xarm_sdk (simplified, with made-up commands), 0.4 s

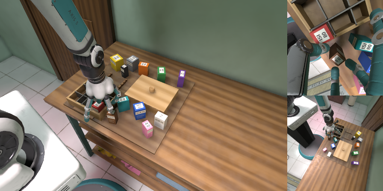R 384 131 117, 7 3 -100, 36 -93 0, 43, tips 0 -30 147, 93 -30 143, 17 24 146, -17 24 146, -93 -30 143. Base. Camera 149 -304 685, 48 46 -75, 68 -73 -1
arm.set_servo_cartesian([384.3, 130.6, 117.1, -179.8, -4.7, 21.0])
arm.set_gripper_position(233)
arm.move_thumb(0.0, -30.5, 146.6)
arm.move_index(93.2, -29.8, 143.1)
arm.move_middle(17.2, 23.7, 146.3)
arm.move_ring(-17.1, 23.8, 146.1)
arm.move_little(-93.2, -29.9, 143.1)
base.move(0.0, 0.0, 0.0)

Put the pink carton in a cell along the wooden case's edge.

arm.set_servo_cartesian([409.6, 53.5, 117.7, -180.2, -2.3, 46.6])
arm.set_gripper_position(244)
arm.move_thumb(0.0, -30.6, 146.6)
arm.move_index(109.8, -35.5, 131.4)
arm.move_middle(18.1, 25.1, 146.4)
arm.move_ring(-17.3, 24.2, 146.1)
arm.move_little(-109.8, -35.5, 131.4)
base.move(0.1, 0.0, 0.0)
